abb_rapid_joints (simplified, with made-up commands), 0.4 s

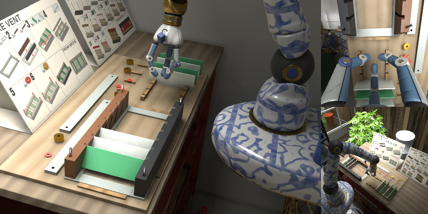R joints -2 19 -28 119 30 54 -13, 423 -74 119, 2 28 -96, 85 -51 -13, 22, tips 0 -19 146, 17 10 147, -16 9 147. Torso joints 537. Camera 147 1092 707, 19 -84 -51, -96 -28 9
MoveAbsJ [-2.3,19.2,-27.8,118.6,29.9,54.2,-12.6], v10, fine, tool0;
g_MoveTo 22.4;
Set_thumb [0.0,-19.4,146.5];
Set_index [16.8,9.8,147.0];
Set_middle [-16.3,9.4,146.7];
Set_torso [537.0];

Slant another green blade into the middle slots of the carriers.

MoveAbsJ [4.6,24.1,-32.7,110.6,20.8,52.9,-18.1], v400, fine, tool0;
g_MoveTo 22.3;
Set_thumb [0.0,-20.0,145.7];
Set_index [16.8,9.6,147.1];
Set_middle [-16.3,9.3,146.7];
